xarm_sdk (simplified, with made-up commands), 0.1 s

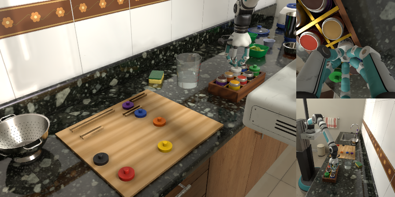R 528 -457 959, 0 0 -100, 17 -98 0, 19, tips 0 -18 147, 16 -6 146, 10 14 147, -10 14 146, -17 -5 147. Base. Camera -30 664 1463, 63 -60 -50, -70 -71 -3
arm.set_servo_cartesian([527.9, -457.5, 959.1, -179.9, 0.0, 10.0])
arm.set_gripper_position(102)
arm.move_thumb(0.0, -18.2, 146.8)
arm.move_index(16.4, -5.6, 146.5)
arm.move_middle(9.7, 13.9, 146.8)
arm.move_ring(-10.2, 13.9, 146.5)
arm.move_little(-17.2, -5.4, 146.7)
base.move(0.0, 0.0, 0.0)

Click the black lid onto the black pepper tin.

arm.set_servo_cartesian([528.2, -429.7, 969.6, -179.9, 0.0, 10.0])
arm.set_gripper_position(137)
arm.move_thumb(0.0, -20.8, 146.8)
arm.move_index(19.2, -6.6, 146.7)
arm.move_middle(12.0, 16.8, 147.1)
arm.move_ring(-11.9, 16.4, 146.7)
arm.move_little(-20.2, -6.8, 146.9)
base.move(-0.1, 0.0, 0.0)
